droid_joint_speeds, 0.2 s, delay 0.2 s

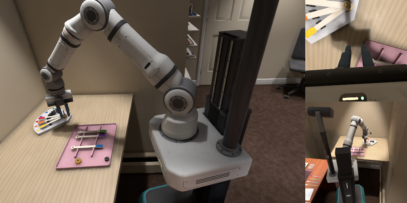R joints 31 41 95 0 44 50, 555 -293 88, 0 0 -100, -98 -17 0, 22. Torso joints 484. Base. Camera 303 566 615, -20 -84 -51, -97 24 -2

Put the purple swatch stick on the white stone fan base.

[-0.12, -0.26, 0.52, 0.00, -0.27, 2.12, 0.80, 0.000, 0.000, 0.000, 0.00]
